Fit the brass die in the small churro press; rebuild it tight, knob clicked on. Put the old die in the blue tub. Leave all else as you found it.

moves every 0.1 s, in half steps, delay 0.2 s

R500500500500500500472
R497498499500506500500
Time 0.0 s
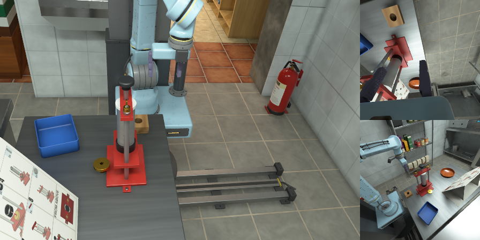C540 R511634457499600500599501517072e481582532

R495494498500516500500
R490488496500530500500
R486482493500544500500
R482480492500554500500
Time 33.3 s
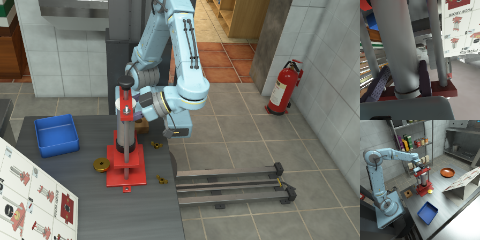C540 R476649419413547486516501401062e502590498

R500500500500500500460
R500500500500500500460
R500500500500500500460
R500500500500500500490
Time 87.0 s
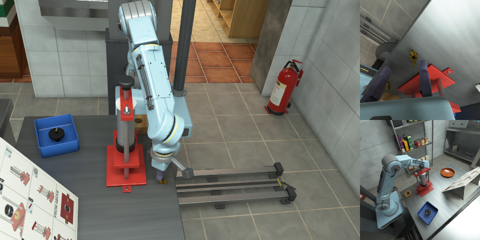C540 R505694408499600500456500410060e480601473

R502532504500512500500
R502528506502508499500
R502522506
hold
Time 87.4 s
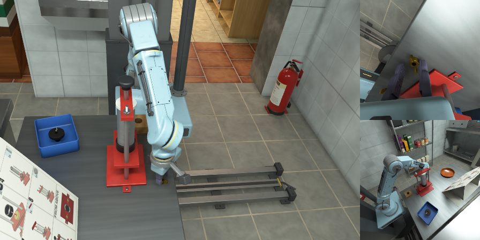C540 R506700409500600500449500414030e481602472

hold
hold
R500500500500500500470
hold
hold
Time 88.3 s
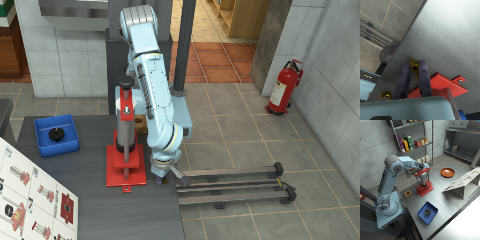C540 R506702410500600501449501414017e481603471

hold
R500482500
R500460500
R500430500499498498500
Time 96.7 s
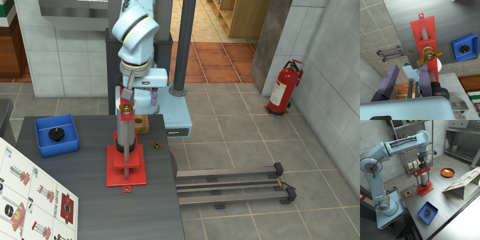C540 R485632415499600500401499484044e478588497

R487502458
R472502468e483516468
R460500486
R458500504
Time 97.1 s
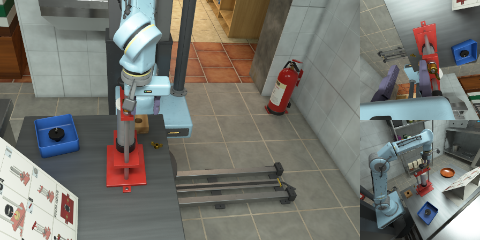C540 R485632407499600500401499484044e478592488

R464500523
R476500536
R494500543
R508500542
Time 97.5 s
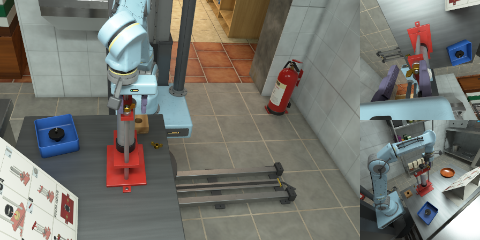C540 R478632409500600500401500484044e475592489

R526498533
R536500515
R540500497
R537500480
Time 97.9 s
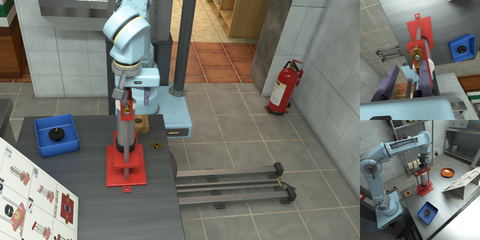C540 R479632416499600500401499484044e476588497

R527500465
R509502459
R492502458
R477502464
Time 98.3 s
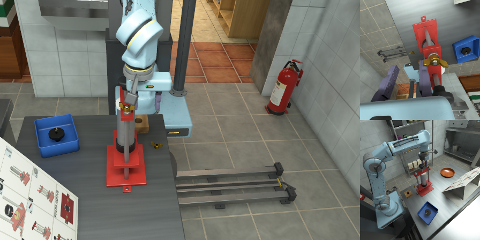C540 R487632411499600500401499484044e478590493

R468500480
R470500495
R473500507
R475500512
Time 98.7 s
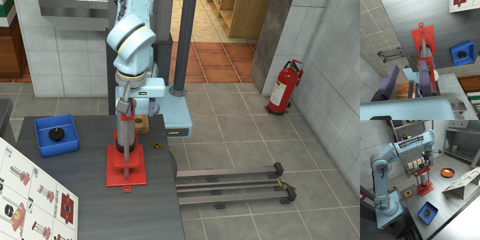C540 R482633406500600500401500484044e477593486

R479500517
R484500524
R491500525
R496500523
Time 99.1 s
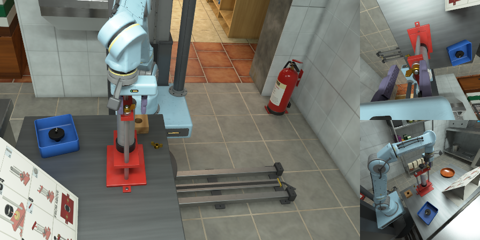C540 R478633408500600500401500484044e475592489

hold
hold
R500500500
hold
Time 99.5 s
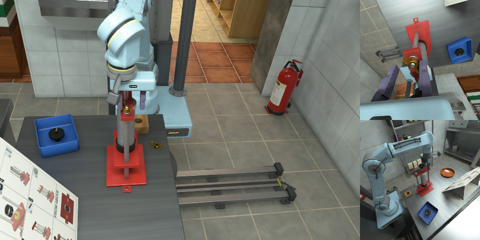C540 R477633412499600500401499484044e475590493

R500498496
R501492482
R504480479500498500500
R511458495500492500500
R525448524500482500500
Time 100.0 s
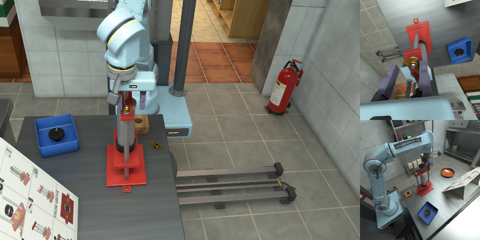C540 R477632411499600500401499484044e475591491

R548470560500462500500
R566500588500448500500
R573514600500442500500
R572524598500440500500
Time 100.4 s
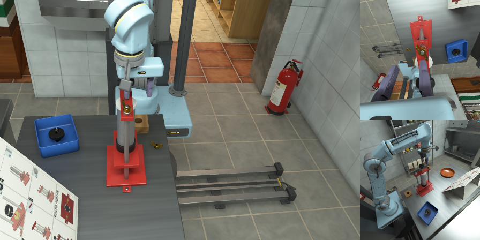C540 R483624415500600500405500469044e477589495

R561550587502438499500
R544576566502442499500
R525604541502448499500
R510616524500454500500
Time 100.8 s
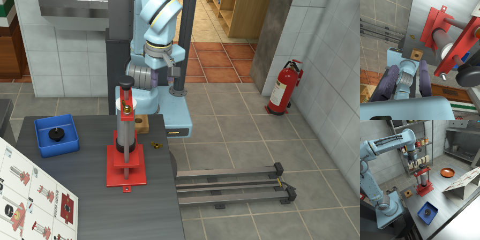C540 R498630435500600499428499430044e481583516

R501624513500456500500
R498624512500458500500
R498626512500458500500
R498622512500460500500
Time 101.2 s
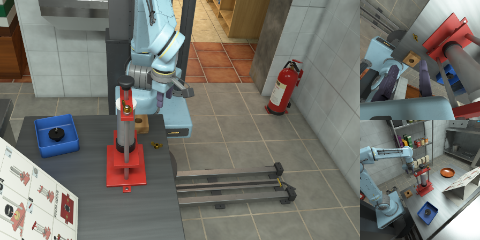C540 R501655442499600500459500409044e482583519

R497614508500470500500e490512444
R498602505500480500500
R499574503500490500500
R501546502
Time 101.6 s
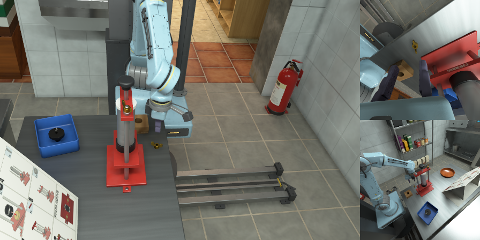C540 R501682445499600500486500401044e481585509

R500520500
hold
hold
R500508500500504500486
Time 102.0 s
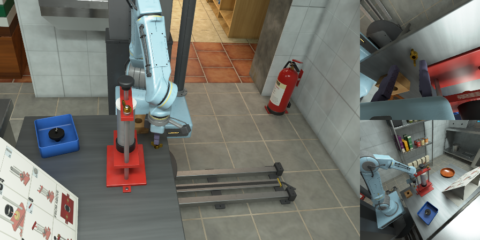C540 R500693445499600500491500400044e480587501

R498518501501510497500
R497528503501514497500
R498532505500514500500
R500530504500510500500
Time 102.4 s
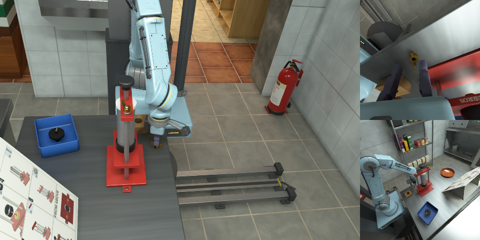C540 R501695445500600500487500401030e480587500

R500522506
hold
hold
R500500500
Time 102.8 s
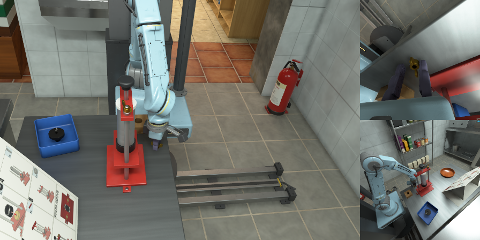C540 R500701446501600500480501402030e481589496

hold
R500500500500500500470
hold
hold
hold
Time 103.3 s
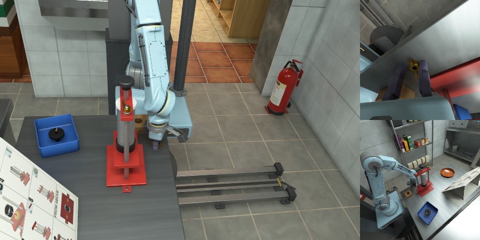C540 R500702446501600500480500402027e481589496

hold
hold
hold
hold
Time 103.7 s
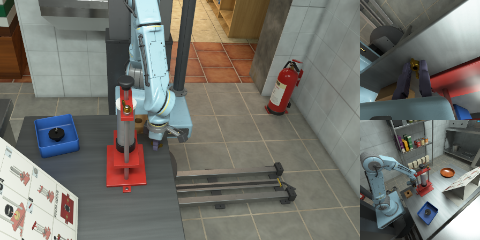C540 R500702446501600500480500402017e481589496

R500482500
R500460500
R500428500500496500500
R501404497500488500500
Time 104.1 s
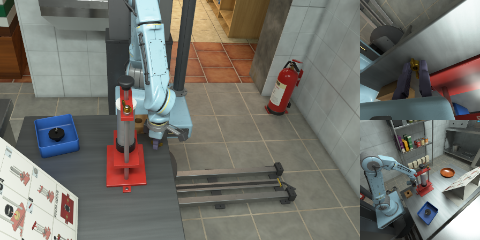C540 R500699446501600500480500402016e481588497

R501388497500478500500
R500382496501468502500
R500378496501462502500
R500376496500460500500
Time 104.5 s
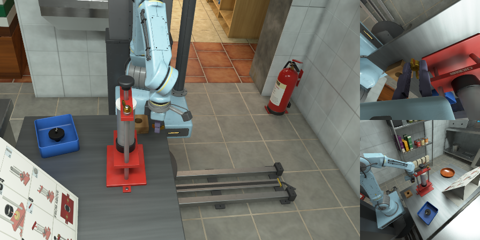C540 R500678446500600500492500400016e481584511

R500378496502460499500
R500378496502460499500
R498378494500460500500
R488382492500460500500
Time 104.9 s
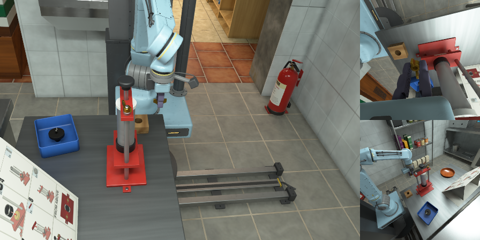C540 R500651445500600501522501402016e482583522

R460398486500460500500
R427420480500460500500
R406454476500466500500
R404482476501474502500
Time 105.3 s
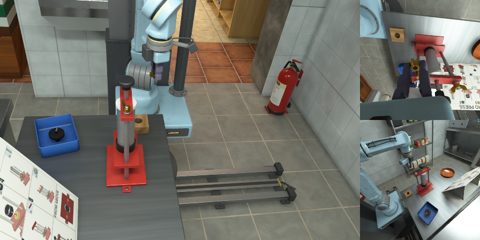C540 R495627443500600501549500413016e482582523

R428504482501484502500
R457514489500492500500
R481512495
hold
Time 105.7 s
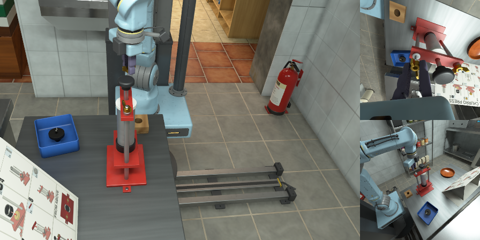C540 R478624439500600501563501423016e479583520

hold
hold
R500510500
R499520498
R499524498
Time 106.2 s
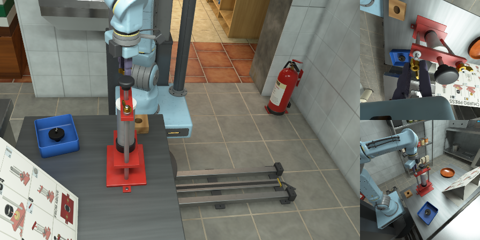C540 R476625438500600501564501423016e479583519

R500522500
R500520500
R500518500500506500500
R497512499502542499500
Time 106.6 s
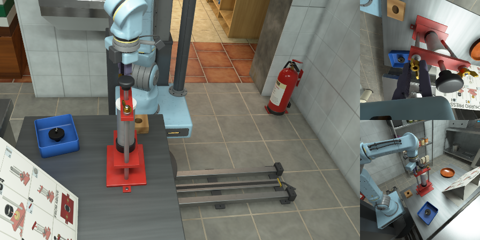C540 R476630438500600501564501423016e479583519

R495504498500580500500
R493504499500596500500
R494504500500600500500
R492504501500604500500
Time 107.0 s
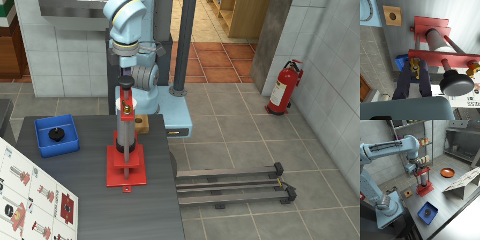C540 R476632438501600501537501407016e479583519

R493504503500602500500
R495504504500594500500
R497504503500556500500
R499504503500520500500
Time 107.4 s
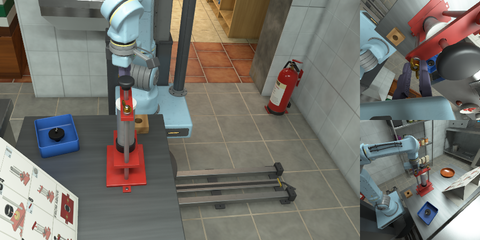C540 R474632438501600500464500407016e479583520

hold
hold
R501504502500500500527
hold
